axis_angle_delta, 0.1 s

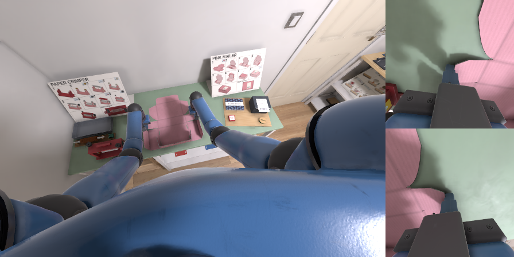R 581 -149 814, 0 -1 -100, 2 -100 1, 0. L 576 217 814, 0 1 -100, 2 -100 -1, 0. Base. Camera 89 -14 1668, 42 -10 -90, -22 -97 0

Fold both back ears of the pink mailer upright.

right position: 0.0 0.8 1.2; rotation: 1.00 -0.07 0.04 0.4
left position: 0.1 -0.7 1.1; rotation: -0.81 0.06 -0.58 0.5
base: 0.0 0.0 0.0
